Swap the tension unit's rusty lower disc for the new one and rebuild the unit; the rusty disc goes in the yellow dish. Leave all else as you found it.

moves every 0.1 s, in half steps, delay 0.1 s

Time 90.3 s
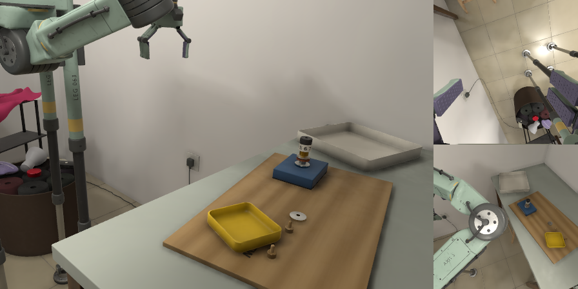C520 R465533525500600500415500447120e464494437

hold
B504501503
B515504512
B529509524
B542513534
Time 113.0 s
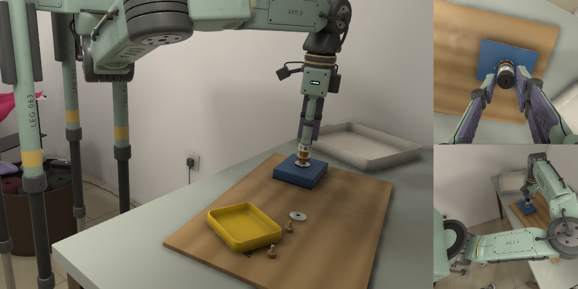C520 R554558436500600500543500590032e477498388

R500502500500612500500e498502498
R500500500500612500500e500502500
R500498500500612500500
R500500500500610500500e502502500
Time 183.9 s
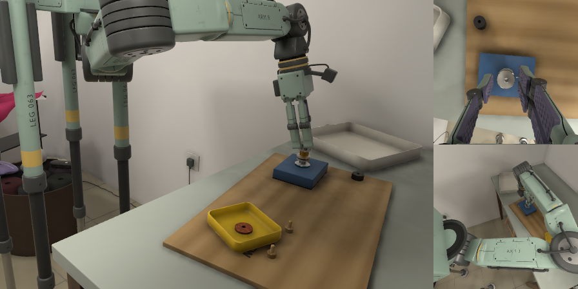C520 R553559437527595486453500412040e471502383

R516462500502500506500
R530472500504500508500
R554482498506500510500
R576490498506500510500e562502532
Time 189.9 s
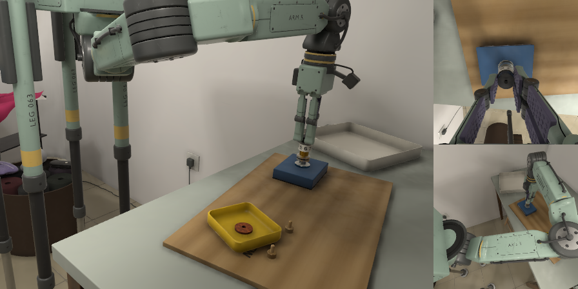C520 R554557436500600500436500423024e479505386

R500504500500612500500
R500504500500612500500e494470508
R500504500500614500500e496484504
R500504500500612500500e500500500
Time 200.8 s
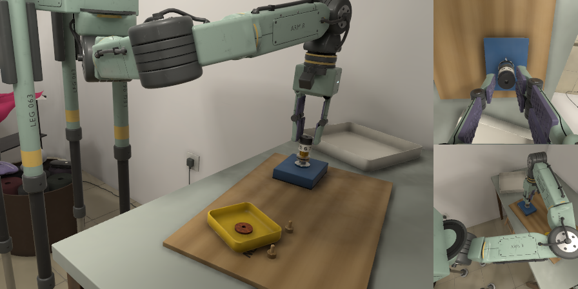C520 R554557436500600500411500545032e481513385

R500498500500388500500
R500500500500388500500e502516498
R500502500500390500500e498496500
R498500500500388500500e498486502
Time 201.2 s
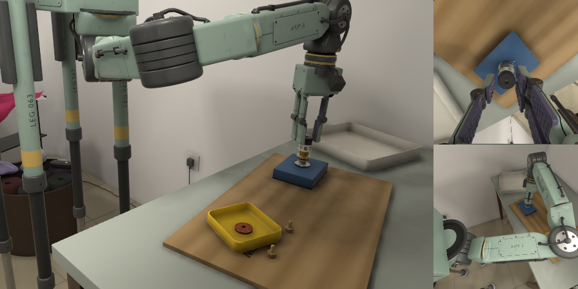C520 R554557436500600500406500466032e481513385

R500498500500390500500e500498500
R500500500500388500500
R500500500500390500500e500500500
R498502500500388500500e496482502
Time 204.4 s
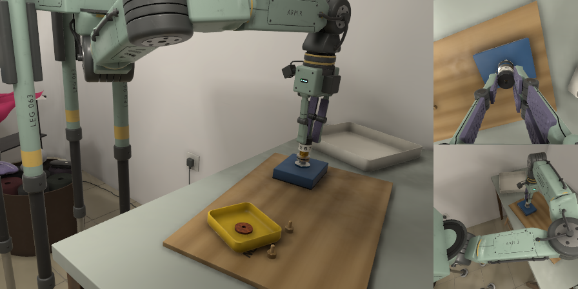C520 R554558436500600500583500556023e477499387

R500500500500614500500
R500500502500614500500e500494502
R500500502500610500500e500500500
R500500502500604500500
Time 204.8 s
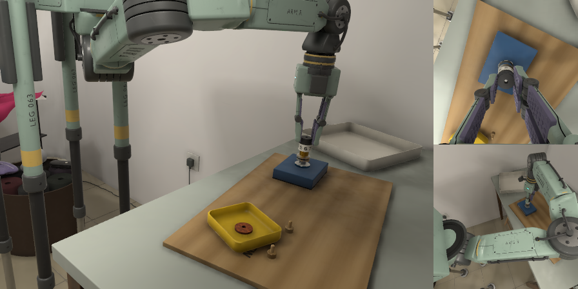C520 R554558436500600500597500477023e477498387

R500500500500566500500
R500500500500526500500
hold
hold
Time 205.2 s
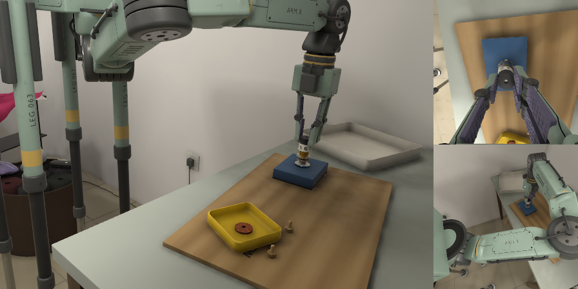C520 R554558436500600500580500440023e477497388

R500500500500496500510
R500500500500486500509
R500500500500448500500
R500500500500410500500e504522494
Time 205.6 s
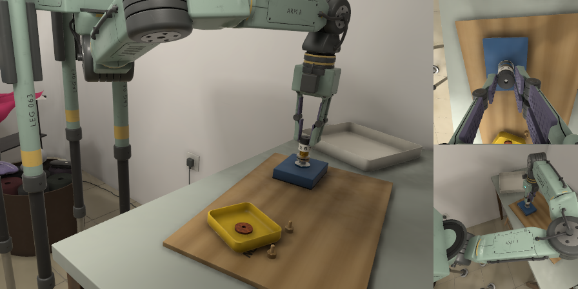C520 R554558436500600500583500444027e477497388

R500500500500394500500
R500500500500390500500
R500500500500388500500e508528496
R500500498500390500500
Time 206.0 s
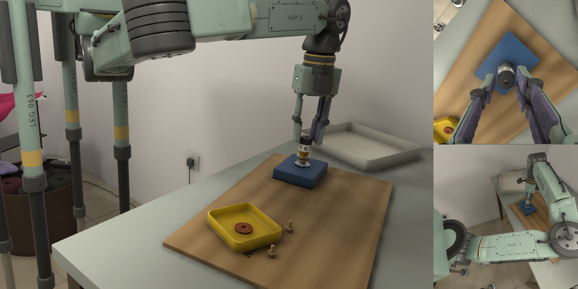C520 R554558436500600500598500522033e479504386

R500500500500388500500e508522498
R500500498498388500500
R502500500500390500500e510522500
R500500500500388500500
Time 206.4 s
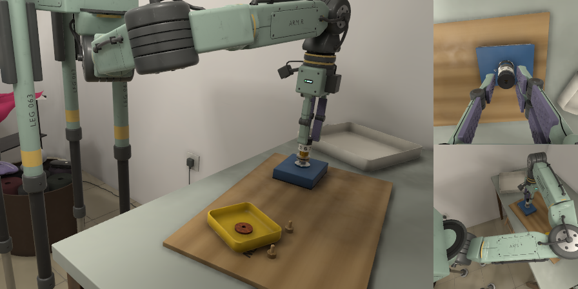C520 R554557436500600500550500587033e480509385

R500500500500390500500e508522500
R500500500500388500500e508514502
R502502500500388500500e496488500
R502500500500388500500e498484502
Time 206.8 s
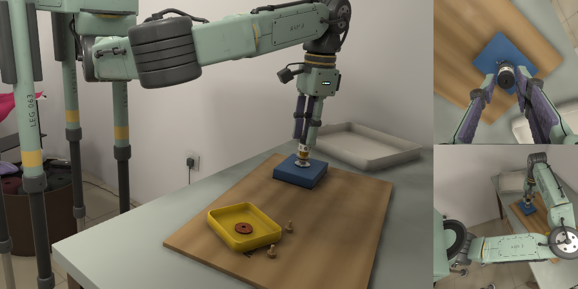C520 R554558436500600500471499596033e481513385

R500498500500388500500
R500500500500386500500e506518500
R500502500500388500500e496490500
R500500502500390500500e494482500
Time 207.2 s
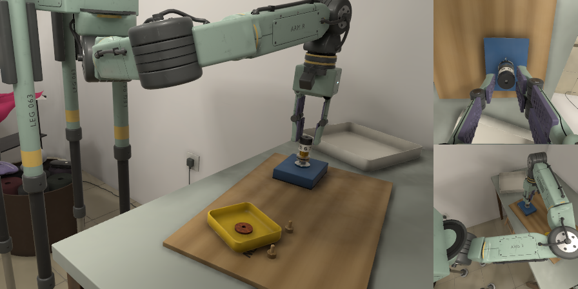C520 R554558436500600500410500544033e481513385

R500498502500388500500
R500500500500390500500e506518500
R500502500500388500500e496498498
R500500500500388500500e494482500
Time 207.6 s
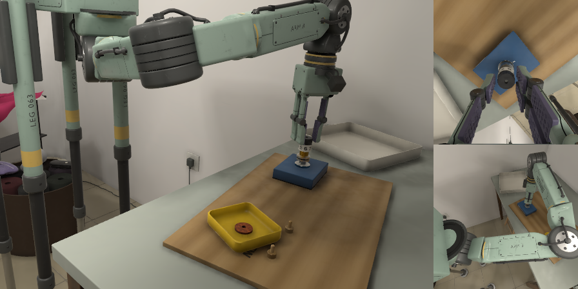C520 R554558436500600500406500466033e481513385

R500498500500388500500
R500500500500392500500e502516498
R500502502500390500500e500500500
R500500500500388500500e496488500
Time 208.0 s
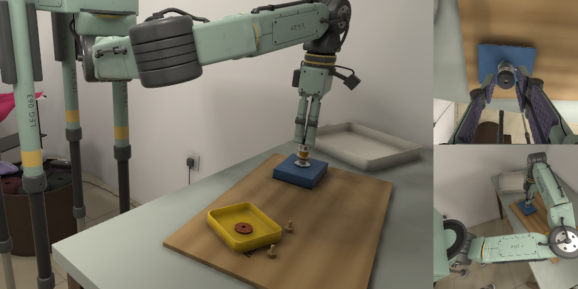C520 R554558436500600500462500408033e481513385

R498500500500390500500e498496500
R500500500500394500480
R500500500500430500500
R500500500500476500500
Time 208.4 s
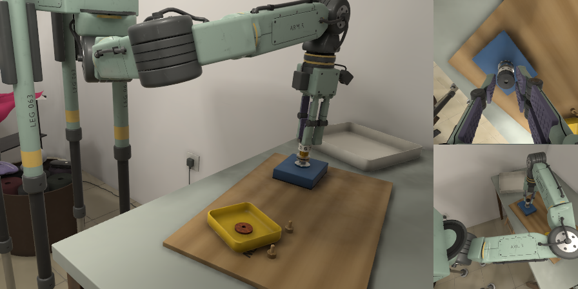C520 R554558436500600500536500407029e481513385

R500500500500538500500e496488500
R500500500500586500500
R500500500500608500500e494474502
R500500500500614500500
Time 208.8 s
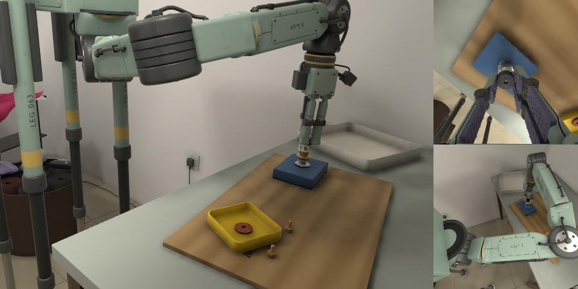C520 R554558436500600500502500400024e481512385

R500500500500614500500e492472502
R500500500500612500500
R500500500500610500500e494474504
R500500500500612500500
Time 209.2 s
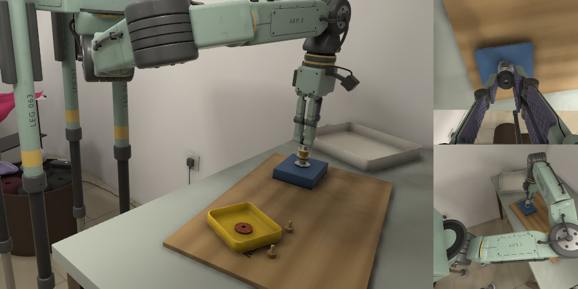C520 R554558436500600500427500431023e480507386

R500500500500612500500e494472506
R500500500500612500500
R500500500500612500500e494468508
R500500500500614500500
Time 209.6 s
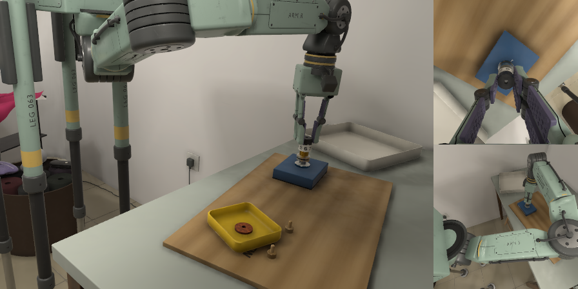C520 R554558436500600500400500507023e478501387

R500500500500612500500e500498500
R500500500500614500500
R500500500500610500500e500502500
R500500500500612500500e500502500
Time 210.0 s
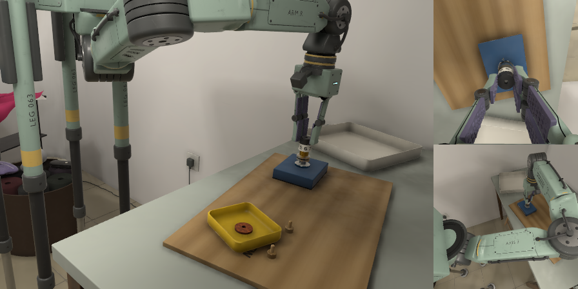C520 R554558436500600500437500578023e478499387

R500500500500612500500
R500500500500614500500e500504498
R500500500498614500500
R500500500498610500500e500496502
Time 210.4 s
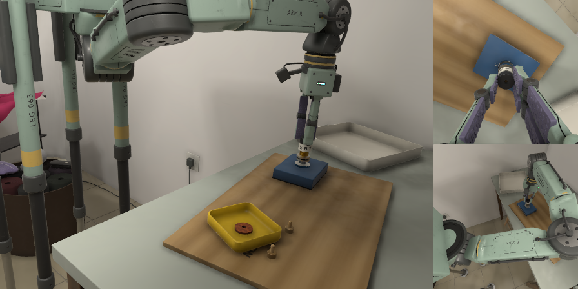C520 R554558436500600500515500599023e478499387

R500500500500612500500e502508498
R500500500500612500500
R500500500498614500500e500498500
R500500500498614500500e502502500
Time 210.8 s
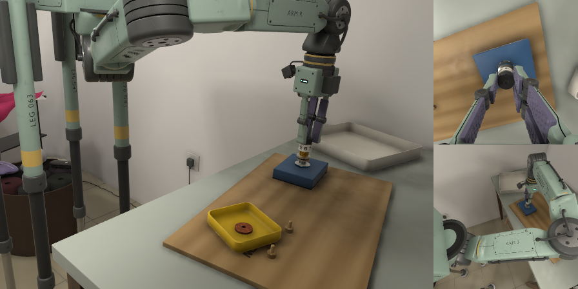C520 R554558436500600500582500557023e478499387

R500500500500614500500
R500500500500612500500e500494502
R500500500500614500500e500496502
R500500500500606500500
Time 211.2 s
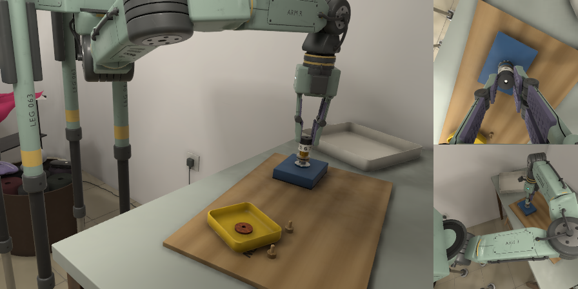C520 R554558436500600500598500478023e478498387

R500500500500568500500
R500500500500526500500
hold
hold
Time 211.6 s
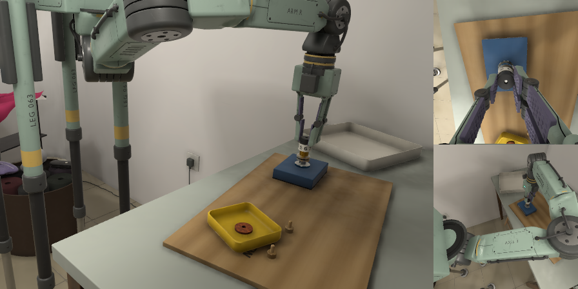C520 R554558436500600500581500441023e477497388

R500500500500496500510
R500500500500486500509
R500500500500452500500
R500500500500416500500e506524494
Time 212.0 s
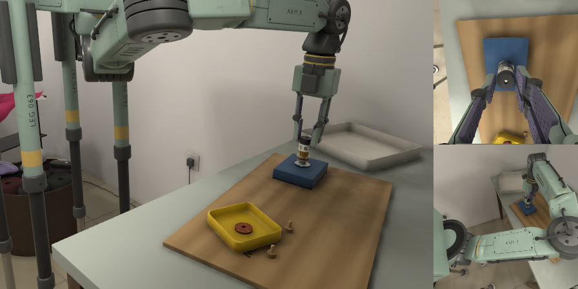C520 R554558436500600500586500448033e477497388

R500500498500398500500
R500500500500394500500e506526494
R500500500500392500500
R500500500500394500500e506524496
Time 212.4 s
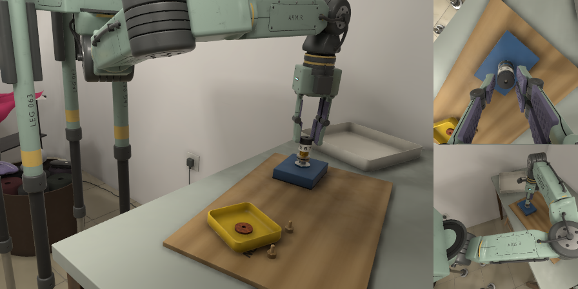C520 R554558436500600500598500520033e479503386

R500500498500396500500
R500500498498394500500e506522498
R500500500500394500500
R500500500500394500500e504518498
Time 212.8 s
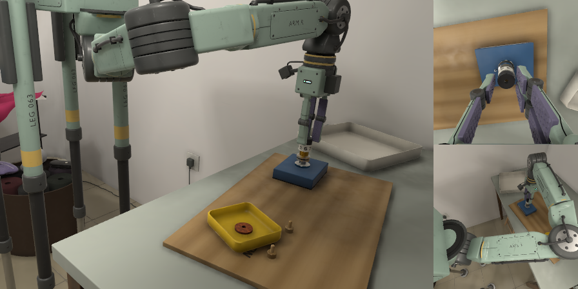C520 R554558436500600500556500583033e480509385

R500502500500392500500
R500500500500394500500
R502500500500392500500e506508502
R502500500498392500500e496478502
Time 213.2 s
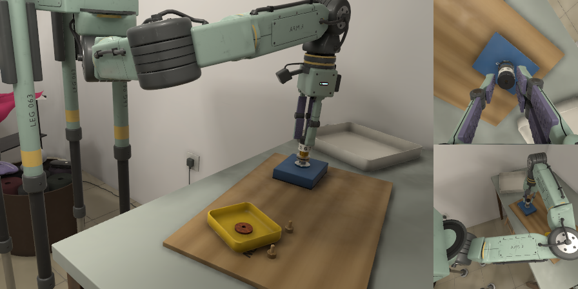C520 R554558436500600501481499598033e481514385

R500500502498394500500
R500500500500394500500e502506500
R502502500500394500500
R500500500500392500500e496490500
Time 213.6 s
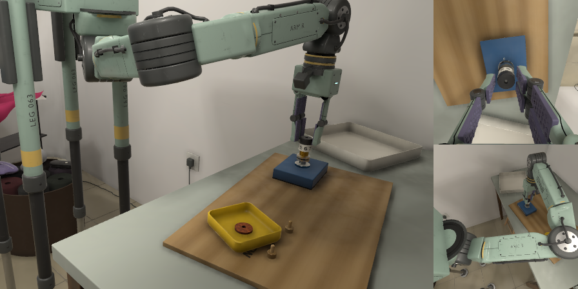C520 R554558436500600500417500556033e481513385

R500500502500394502500e498484502
R500498500500394500500
R500500502500394500500e502514498
R500500500500398500480e500500500
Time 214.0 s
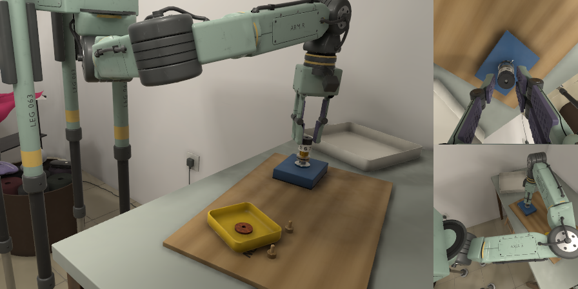C520 R554558436500600500402500482033e481513385

R500500500500432500500
R500500500500478500500
R500502500500536500500e496488500
R500502500500582500500
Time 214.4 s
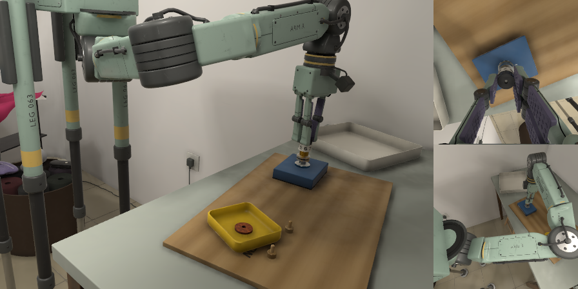C520 R554558436500600500414500449024e481513385

R500502500500602500500e494476502
R500502500500606500500
R500502500500606500500
R500502500500604500500e492476502
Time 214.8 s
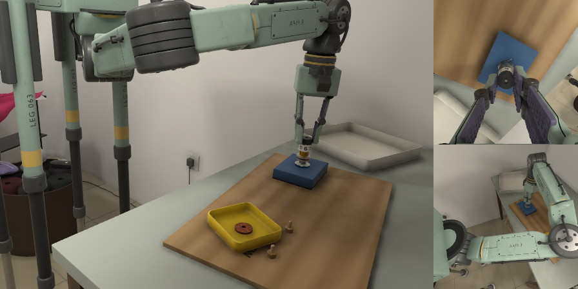C520 R554558436500600500402500519024e480508385

R500502500500608500500
R500502500500604500500e494474504
R500502500500604500500
R500502500500604500500e492472506
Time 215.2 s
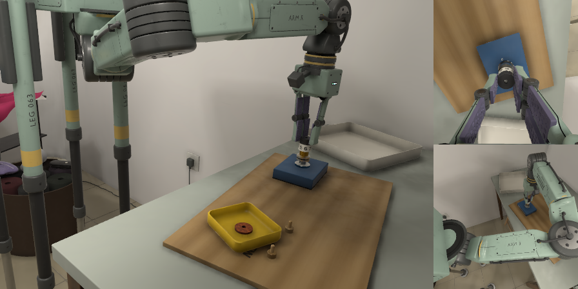C520 R554558436500600500444500583024e479503386

R500502500500604500500
R500502500500604500500
R500502500500604500500e500500500
R500502500500608500500
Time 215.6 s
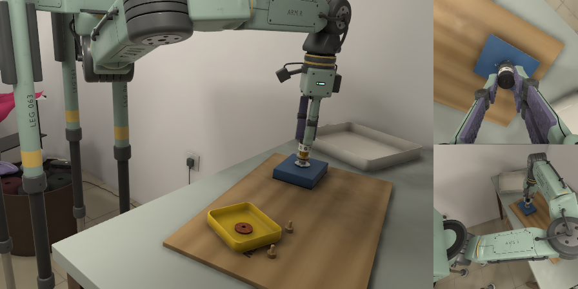C520 R554558436500600500517500599024e478498388

R500502500500606500500e500504498
R500502500500604500500e502506498
R500502500500606500500
R500502500500606500500e500500500
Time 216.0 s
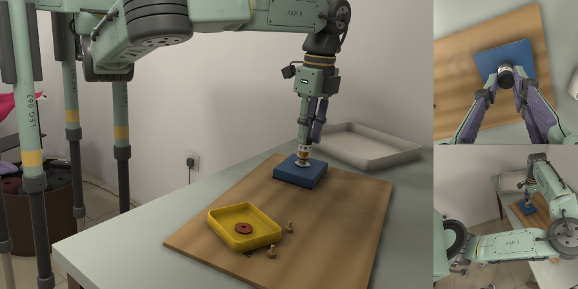C520 R554558436500600500581500558024e478499387

R500502500498606500500e502504500
R500502500500600500500
R500500500500564500500
R500500500500526500500
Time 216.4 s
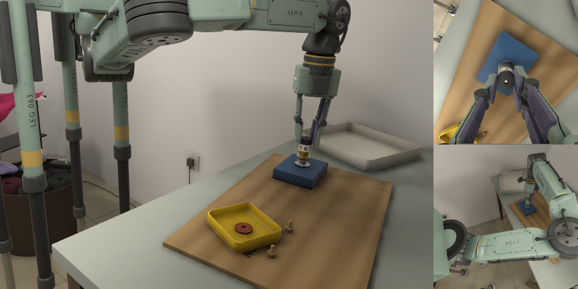C520 R554558436500600500600500491024e478498387

R500500498
hold
R500500498500508500500
R500500500498546500500
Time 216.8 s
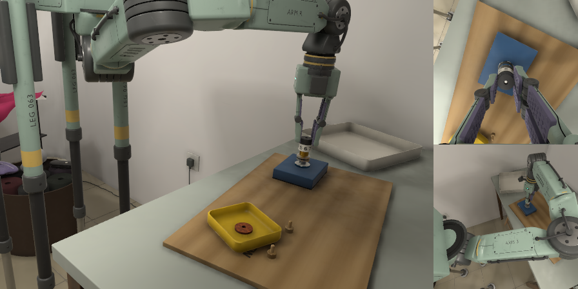C520 R554558436500600500599500486023e478498388

R500500500498578500500e496472510
R500500500500560500500
R500500500500528500500
hold
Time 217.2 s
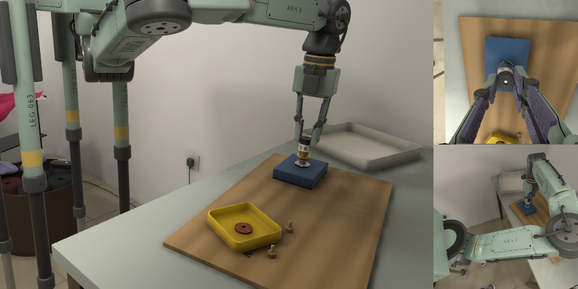C520 R554558436500600500587500451025e477494389

hold
R500500500500504500512
hold
hold
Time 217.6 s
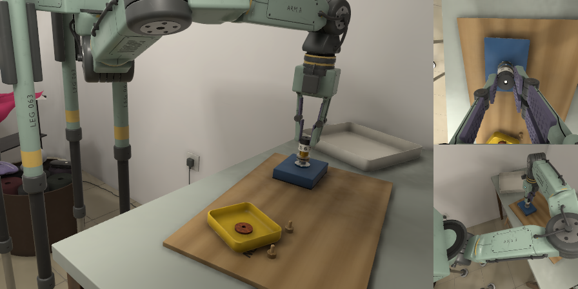C520 R554558436500600500586500450025e477494389

hold
hold
hold
R500498500500500500514
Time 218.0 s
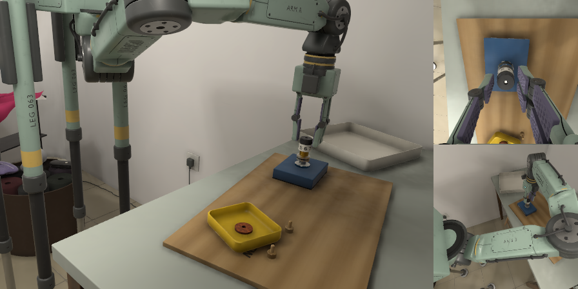C520 R554558436500600500586500449037e477494389

R500486500
R498470500500498500540e498500498
R496450498498492496500e490494496
R492438494494484490540e480494492
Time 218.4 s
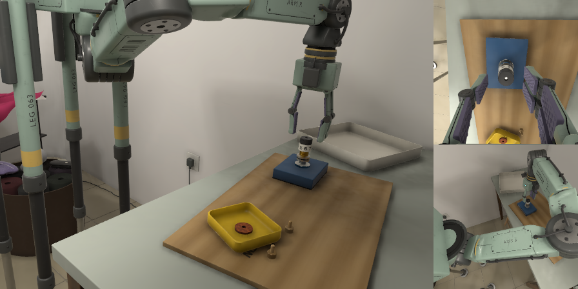C520 R554554436500600500586499450059e477494389

R478438482492476484540e458492484
R462448468490472482540
R444462450490472482539
R432476438492472484500
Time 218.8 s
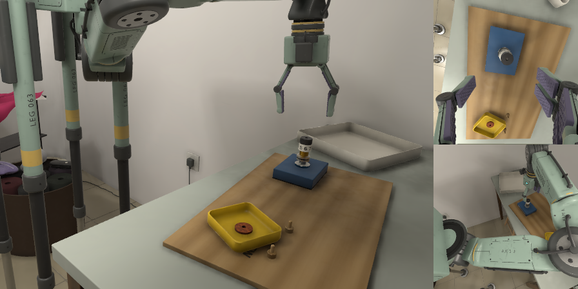C520 R548541432513599495593486466095e468492386

R426484432492472484500
R426486432490472484500e376534471
R432486438492476486500e386536481
R444488446494480488500e404538489
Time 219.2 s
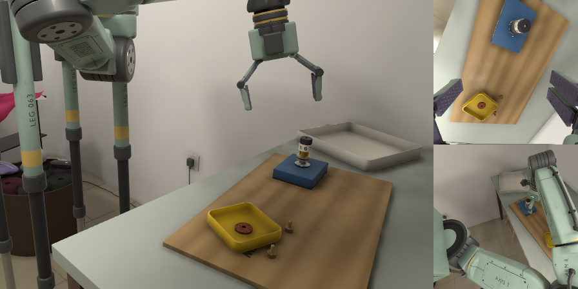C520 R532537417527596492595472487120e443498378

R460494462494486492500
R474496476496490496500
R488498490
R496500496
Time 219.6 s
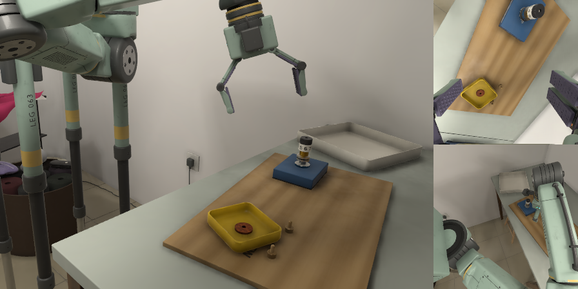C520 R525536410534594492594466497120e427505377

hold
hold
hold
hold
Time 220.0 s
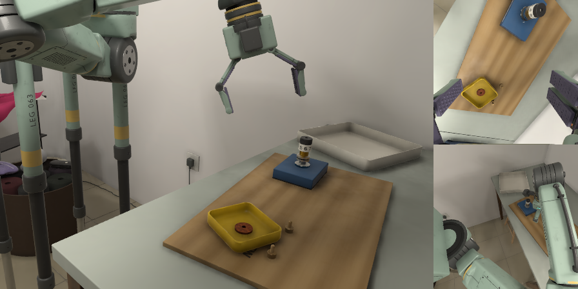C520 R524536410533594492594466497120e426505377

hold
hold
hold
